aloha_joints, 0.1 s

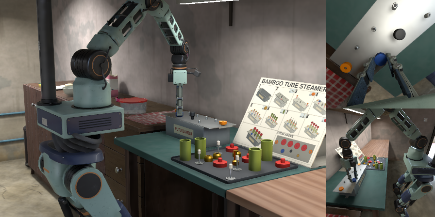R joints -13 44 14 88 -12 50 63, 545 215 903, 0 1 -100, -52 -85 0, 34. Torso joints 374. Base. Camera -651 -1540 1283, 53 83 -17, 84 -54 -1
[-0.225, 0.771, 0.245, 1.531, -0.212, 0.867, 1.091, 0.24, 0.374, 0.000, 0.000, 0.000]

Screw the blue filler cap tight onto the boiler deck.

[-0.252, 0.773, 0.210, 1.520, -0.186, 0.875, 1.303, 0.20, 0.374, 0.000, 0.000, 0.000]
